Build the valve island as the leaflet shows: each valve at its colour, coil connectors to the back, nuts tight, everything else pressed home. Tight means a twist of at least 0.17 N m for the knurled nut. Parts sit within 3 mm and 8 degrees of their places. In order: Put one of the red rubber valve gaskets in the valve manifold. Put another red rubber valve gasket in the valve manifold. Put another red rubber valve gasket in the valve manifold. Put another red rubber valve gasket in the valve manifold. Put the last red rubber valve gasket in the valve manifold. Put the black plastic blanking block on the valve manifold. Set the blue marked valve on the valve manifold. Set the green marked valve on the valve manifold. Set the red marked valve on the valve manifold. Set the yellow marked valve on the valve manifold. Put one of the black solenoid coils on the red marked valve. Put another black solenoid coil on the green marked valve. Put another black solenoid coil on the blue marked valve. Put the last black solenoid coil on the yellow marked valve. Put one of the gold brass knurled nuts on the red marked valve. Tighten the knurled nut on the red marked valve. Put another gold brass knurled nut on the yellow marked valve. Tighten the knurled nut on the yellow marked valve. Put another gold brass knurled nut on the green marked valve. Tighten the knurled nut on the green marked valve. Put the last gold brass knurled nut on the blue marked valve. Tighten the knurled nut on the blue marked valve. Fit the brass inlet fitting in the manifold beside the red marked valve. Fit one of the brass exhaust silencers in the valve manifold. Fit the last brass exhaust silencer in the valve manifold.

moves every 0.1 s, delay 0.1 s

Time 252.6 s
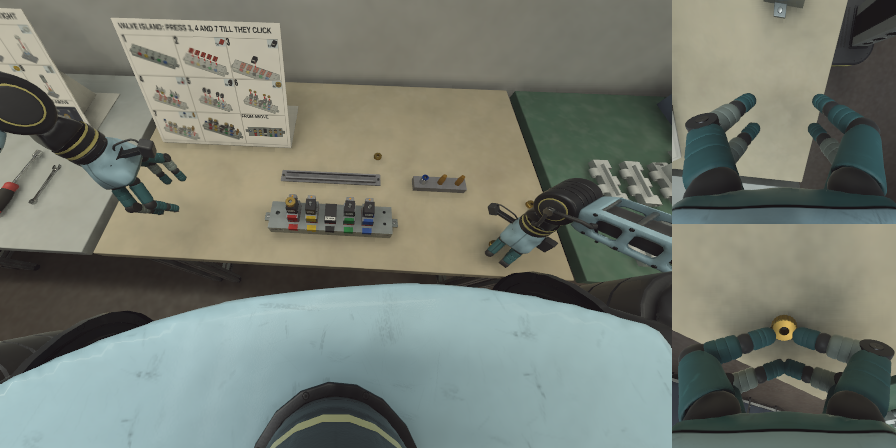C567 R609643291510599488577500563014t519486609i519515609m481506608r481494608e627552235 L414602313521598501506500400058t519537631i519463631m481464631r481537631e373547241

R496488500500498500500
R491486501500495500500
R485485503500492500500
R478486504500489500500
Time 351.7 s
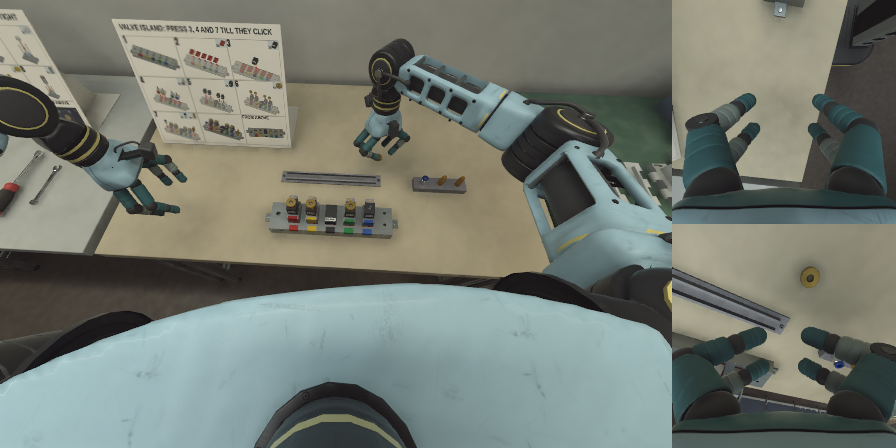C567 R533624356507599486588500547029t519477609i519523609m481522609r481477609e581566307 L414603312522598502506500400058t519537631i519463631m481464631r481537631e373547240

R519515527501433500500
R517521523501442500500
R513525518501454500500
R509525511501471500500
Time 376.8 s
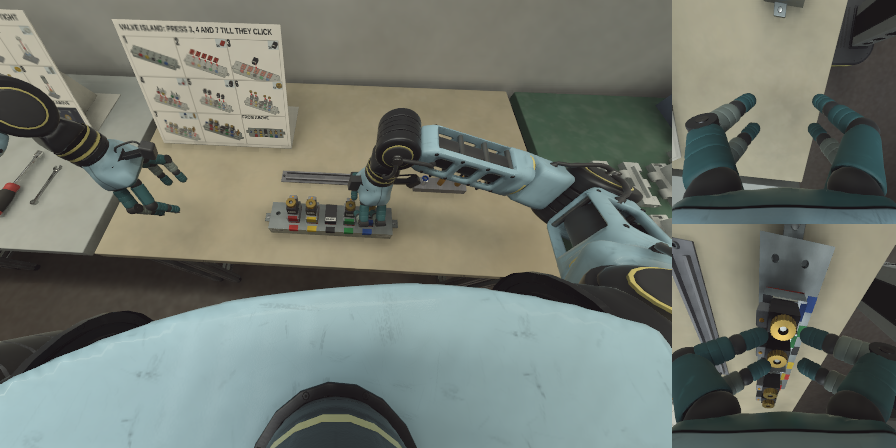C567 R517621312485599497521500402027t519479609i519522609m481521609r481478609e598579293 L414603313522598502506500400058t519537631i519463631m481464631r481537631e373547241

R509500489500420500500
R511500490499420500500
R513499493499420500500
R514499495499420500500
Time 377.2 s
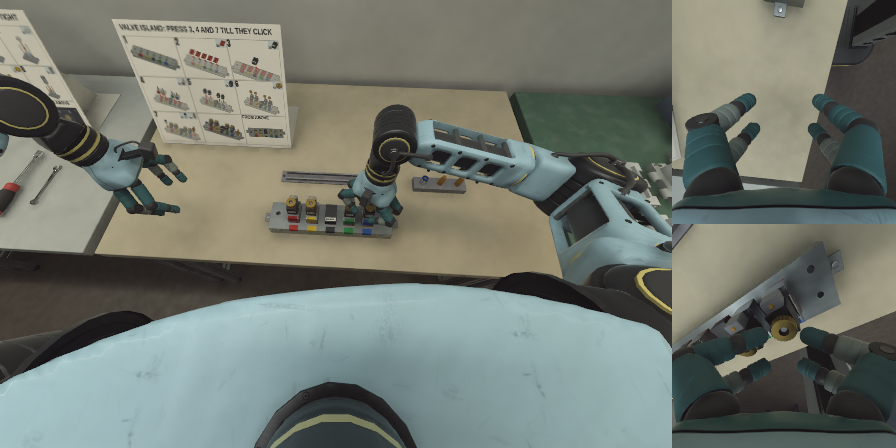C567 R520621308493599486588500453027t519479609i519522609m481521609r481478609e597576295 L414603313522598502506500400058t519537631i519463631m481464631r481537631e373547241

R515499499500421500500
R514499502500421500500
R514500505500420500500
R512500507500420500500
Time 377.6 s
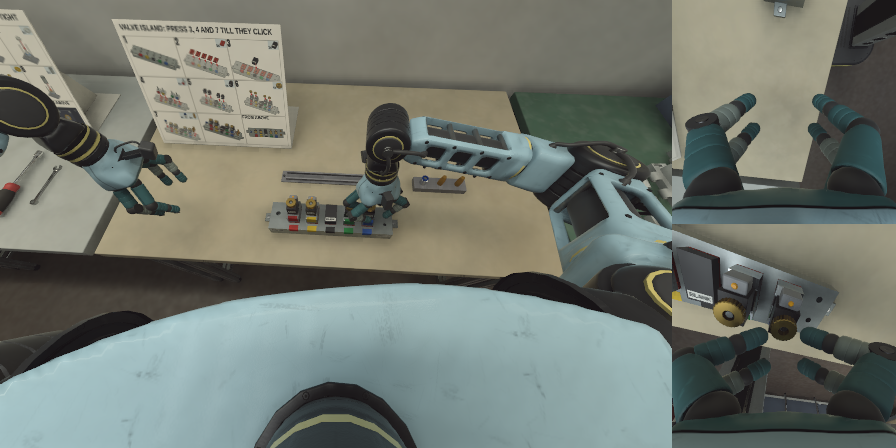C567 R525621308507599486589500546027t519479609i519522609m481521609r481478609e595572298 L414603313522598502506500400058t519537631i519463631m481464631r481537631e373547241

R510500509500420500500
R508499511500420500500
R505499512500420499500
R502499513500421499500
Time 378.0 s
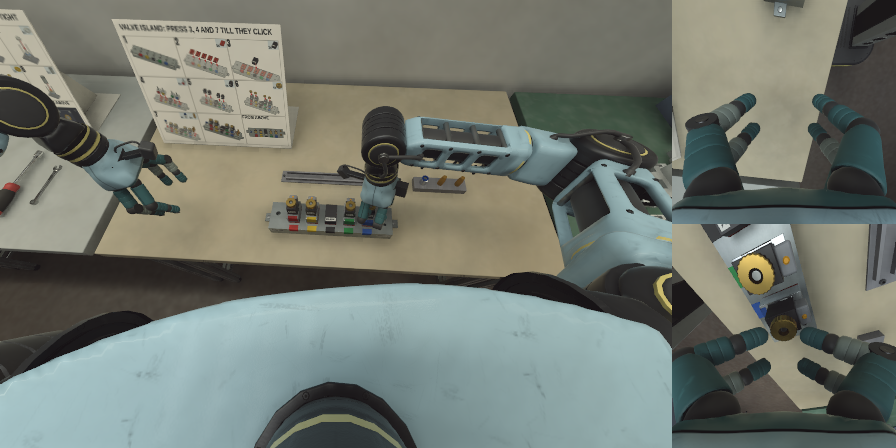C567 R527621311515599495533500594027t519479609i519522609m481521609r481478609e595569300 L414603313522598502506500400058t519537631i519463631m481464631r481537631e373547241

R499499512500423499500
R497500511500428500500
R496500508500441500500
R497500505500457500500
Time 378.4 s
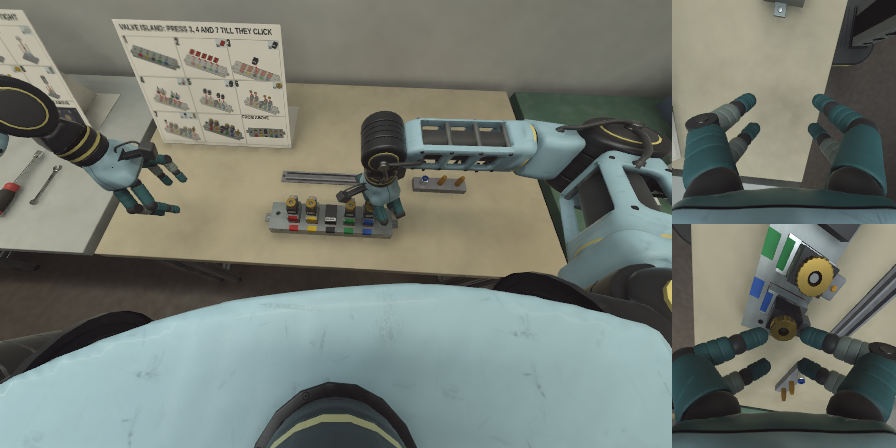C567 R527621316514599509446500584027t519479609i519522609m481521609r481478609e595564301 L414603313522598502506500400058t519537631i519463631m481464631r481537631e373547241

R498499502500475500500
hold
hold
hold
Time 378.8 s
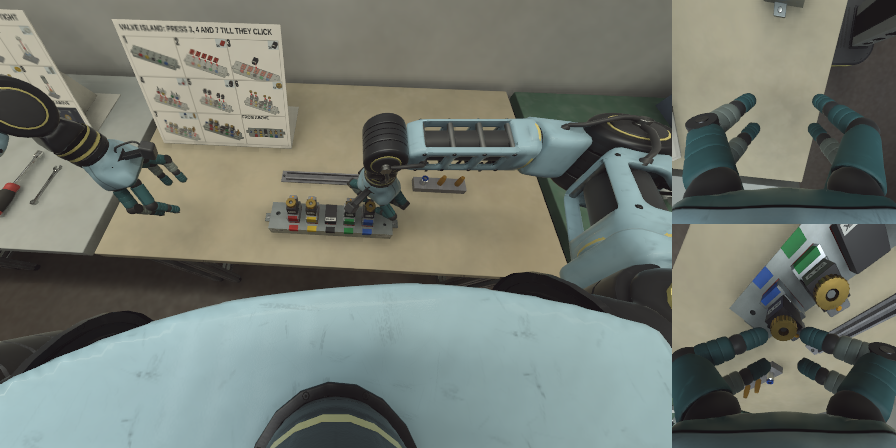C567 R526621317511599511430500571027t519479609i519522609m481521609r481478609e595563301 L414603313522598502506500400058t519537631i519463631m481464631r481537631e373547241

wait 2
Rt500505500i500495500m500495500r500505500
hold
Rt500505500i500495500m500495500r500505500
Rt500505500i500495500m500495500r500505500
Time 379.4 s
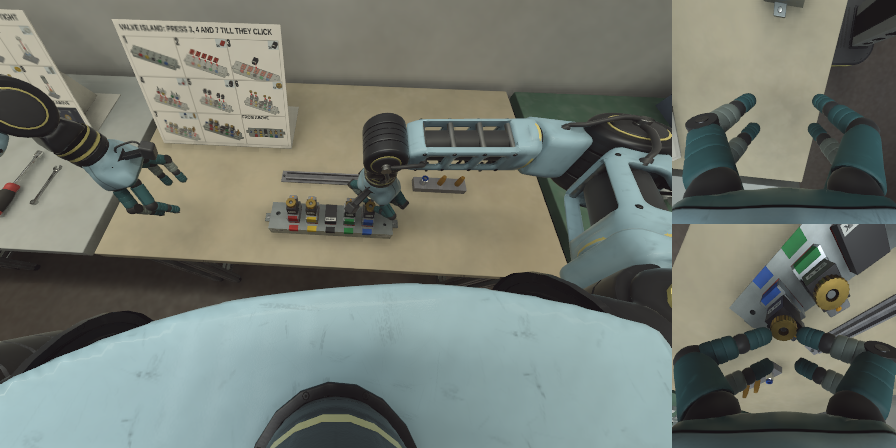C567 R526621317511599511429500571018t519483609i519517609m481517609r481483609e596563301 L414603313522598502506500400058t519537631i519463631m481464631r481537631e373547241

Rt500505500i500495500m500495500r500505500
Rt500499500i500495500m500495500r500505500
Rt500499500i500501500m500495500r500505500
Ri500501499m500495500r500505500
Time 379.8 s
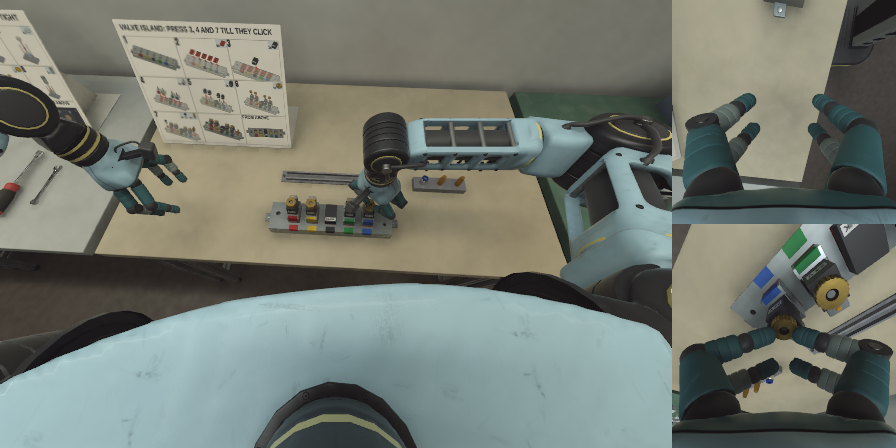C567 R526621317511599511429500571014t519484609i519515610m481512609r481488609e596563301 L414603313522598502506500400058t519537631i519463631m481464631r481537631e373547241

R501501499m500495500r500505500
Rm500495500r500505500
Rm500495500r500505500
Rt500501499i500498499m500499498r500501499
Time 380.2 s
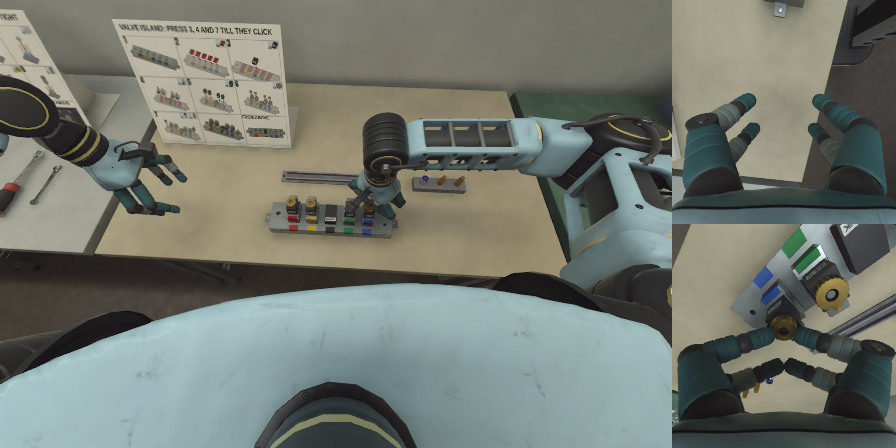C567 R526621317511599511429500571014t519485608i519515608m481507609r481493609e595563301 L414603313522598502506500400058t519537631i519463631m481464631r481537631e373547241

Rt500503498i500495498m500498497r500502497
Rm500497497r500503497
Ri500495498
R501501499t500504499m500496498r500503498
R501502499t500504498i500494497m500496497r500504497
Rt500505498m500495497
Ri500493496m500495496
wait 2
R502502499500507500500
R503502498500516500500t500504498i500494497m500497498
R504502495500531500500
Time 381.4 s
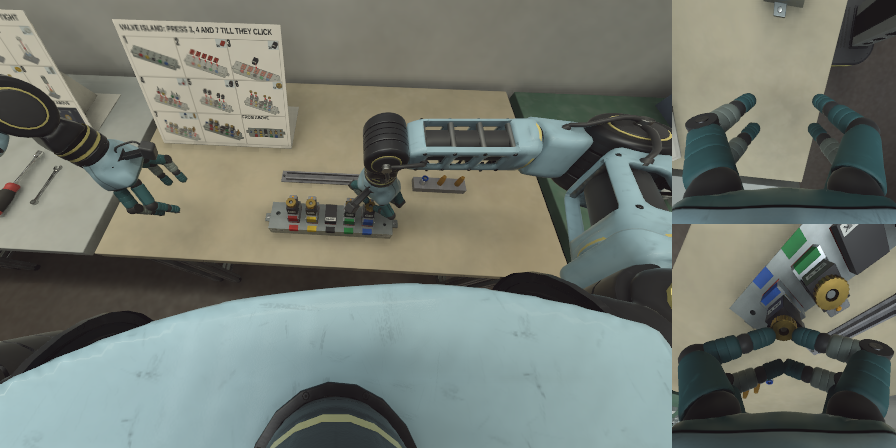C567 R526621317511599511432500573014t519485609i519515609m481506608r481494608e596564301 L414603313522598502506500400058t519537631i519463631m481464631r481537631e373547241

R505502493500546499500r500503498
R505502490500557499500
R504502489500564499500
R502502488501567499500
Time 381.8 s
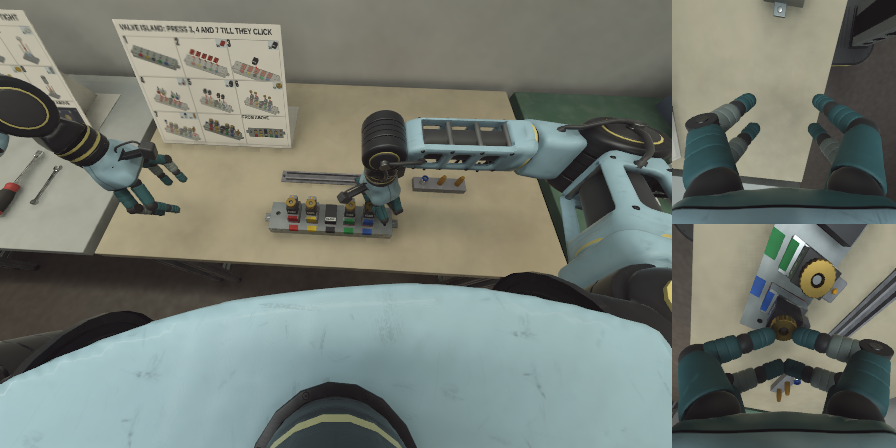C567 R527621315514599505464500593014t519485609i519515608m481506608r481494608e595565301 L414603313522598502506500400058t519537631i519463631m481464631r481537631e373547241

R500502488501568500500i500495497
R498502488500569500500
R496502488500569500500
R494502490499569500500
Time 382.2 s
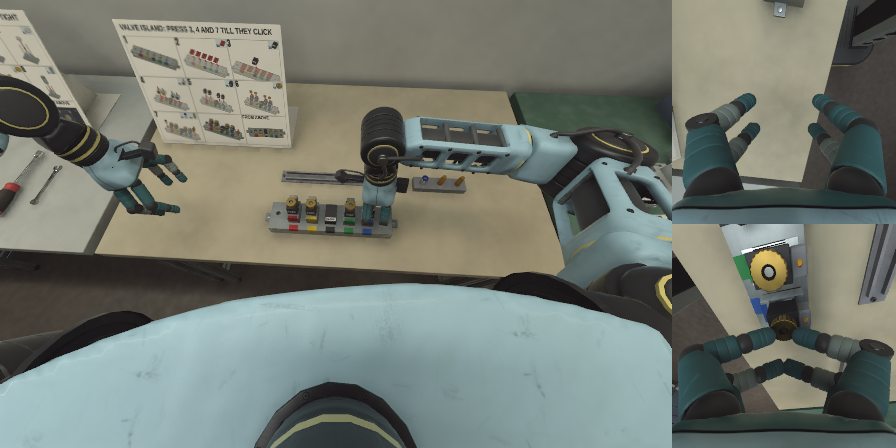C567 R527621311514599495535500594014t519485609i519515608m481506608r481494608e594569300 L414603313522598502506500400058t519537631i519463631m481464631r481537631e373547241

R493502491499569499500
R491502493499569500500
R490502495500569500500
R490502497500569500500
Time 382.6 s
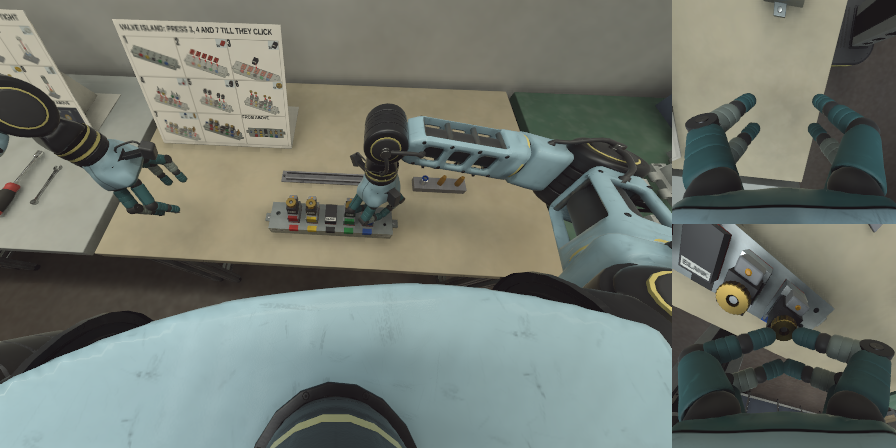C567 R524621308506599486593500538014t519485608i519515608m481506608r481494608e595573298 L414603313522598502506500400058t519537631i519463631m481464631r481537631e373547241

R489502499499569500500
R490502501499569500500
R490502503499569500500
R491502505500568500500
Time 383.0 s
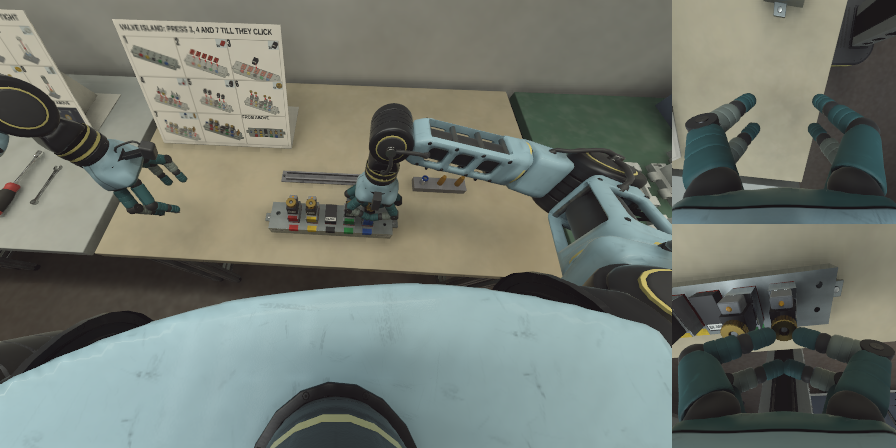C567 R521621308496599485597500474014t519485608i519515608m481506608r481494608e596575296 L414603313522598502506500400058t519537631i519463631m481464631r481537631e373547241

R492502507500568500500
R494502508500569501500e504505494
R495502509500569501500
R497502510500569501500
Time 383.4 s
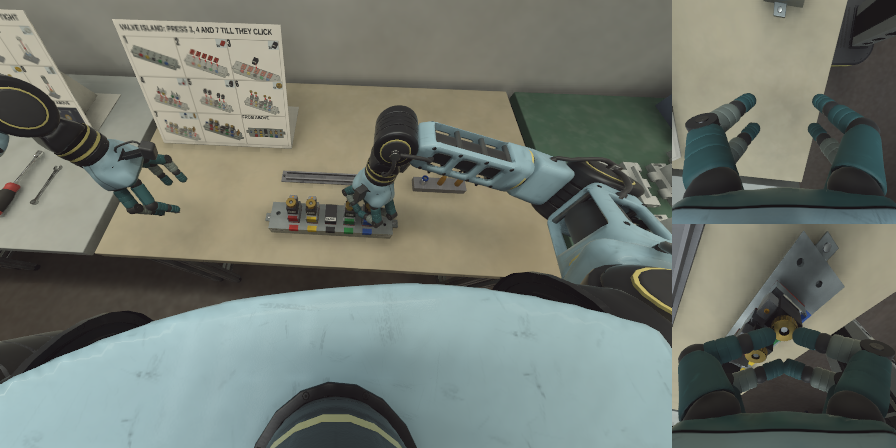C567 R518621310488599492555500416014t519486608i519515608m481506608r481494608e597577294 L414603313522598502506500400058t519537631i519463631m481464631r481537631e373547241

R499502511500569501500
R502502511500569501500
R504501511500568501500
R506501509500566501500
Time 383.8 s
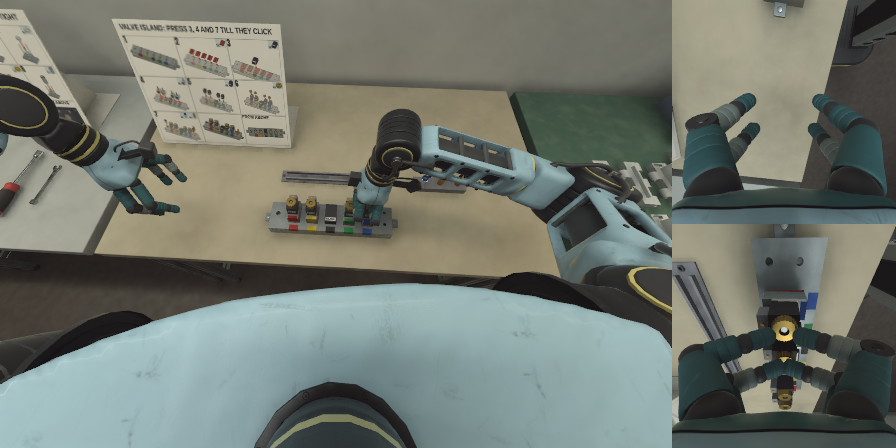C567 R517621314485599503484501401014t519486608i519515608m481506608r481494608e598579293 L414603313522598502506500400058t519537631i519463631m481464631r481537631e373547241

R507502508500562501500
R506502505501551501500
R505502503501537501500
R504502501501522500500
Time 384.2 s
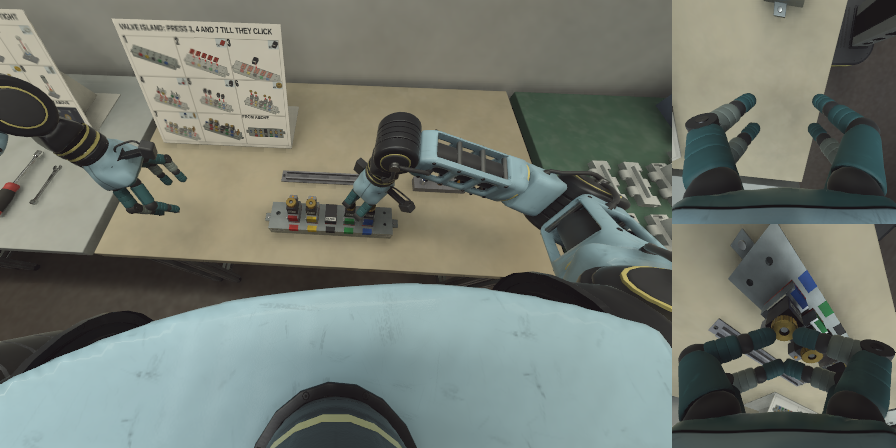C567 R519621317491599512422500437014t519486608i519515608m481506608r481494608e596583291 L414603313522598502506500400058t519537631i519463631m481464631r481537631e373547241

hold
hold
hold
hold
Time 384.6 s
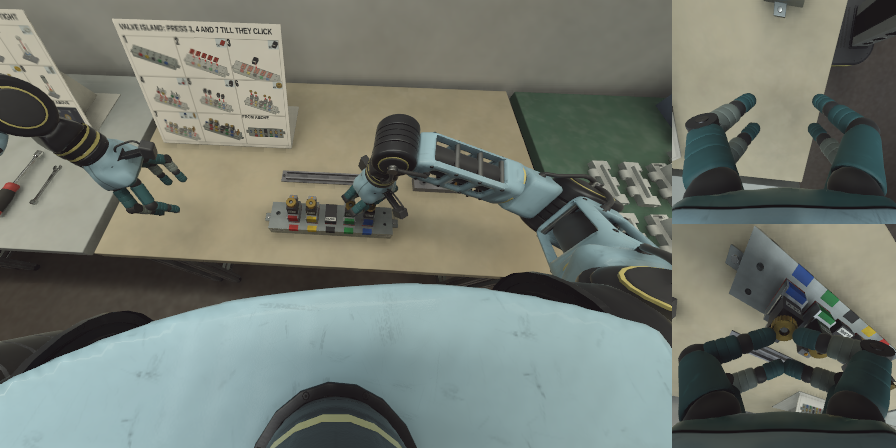C567 R520621318493599514415501448014t519486608i519515608m481506608r481494608e596583291 L414603313522598502506500400058t519537631i519463631m481464631r481537631e373547241

R501501499t500502499i500496498m500498498r500502498
Rt500501500i500499500m500499500r500501500
R501500499t500499500i500501500m500501500r500499500
R501500499500499501500t500497500i500503500m500503500r500497500
R499499499500492501500t500494500i500506500m500505500r500495500
R498499497500481501500t500491500i500510501m500514500r500487500
R495499495500463500500t500496501i500506501
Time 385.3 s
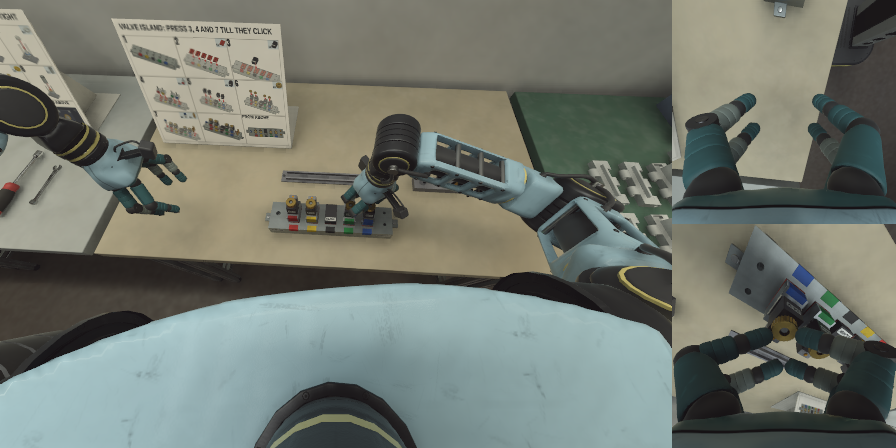C567 R519621318491599513417500445021t519481608i519519608m481510608r481490608e596583291 L414603313522598501506500400058t519537631i519463631m481464631r481537631e373547241

R494499492500445500500i500501501r500491501
R494499490500432500500
R496499488500425500500r500498500
R499500486500421500500
